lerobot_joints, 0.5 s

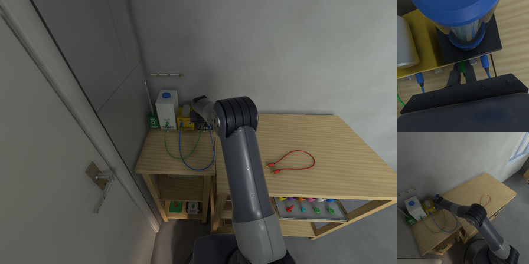R joints -17 55 57 -10 44 22, 712 173 62, 43 1 -90, 2 -100 0, 14. Torso joints 468. Base. Camera 25 158 658, 72 3 -69, 4 -100 0
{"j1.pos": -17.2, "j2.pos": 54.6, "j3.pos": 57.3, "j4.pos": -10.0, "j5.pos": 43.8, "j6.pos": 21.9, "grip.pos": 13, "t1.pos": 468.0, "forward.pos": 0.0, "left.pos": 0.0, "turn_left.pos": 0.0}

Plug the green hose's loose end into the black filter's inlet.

{"j1.pos": -17.1, "j2.pos": 54.9, "j3.pos": 56.9, "j4.pos": -9.9, "j5.pos": 44.1, "j6.pos": 21.8, "grip.pos": 27, "t1.pos": 468.1, "forward.pos": -0.3, "left.pos": 0.0, "turn_left.pos": 0.0}
